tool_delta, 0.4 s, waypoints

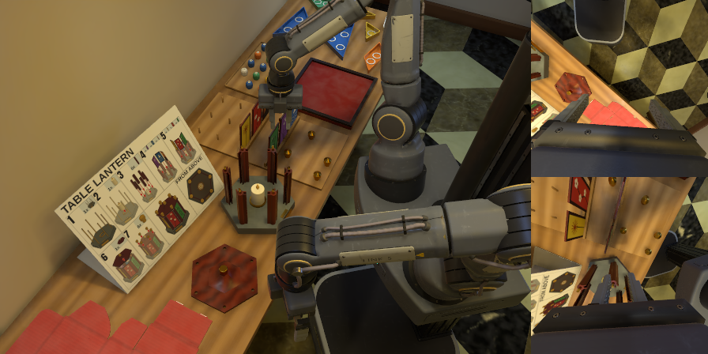R 40 953 924, 2 100 -5, 100 -2 -5, 30. L 50 864 368, 0 100 0, 20 0 -98, 110. Base. Camera 1987, 0 79 61, 100 0 0

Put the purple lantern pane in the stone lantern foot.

R628507528503505543500 L500500500500500500500 B500500500
